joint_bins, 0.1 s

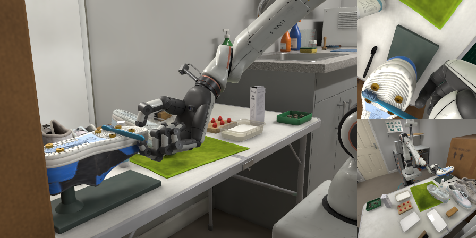R joints -8 -8 138 51 64 46, 454 292 855, 19 98 0, 0 0 -100, 12, tips 24 43 155, 25 90 157, 9 62 105, -14 57 94, -31 56 85. Torso joints 282. Base. Camera -112 767 1072, 66 -71 -24, -74 -67 -3

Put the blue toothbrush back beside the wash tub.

125 129 127 130 125 129 21 128 128 128 128 128 128 128 128 128 128 128 128 128 128 128 128 128 128 128
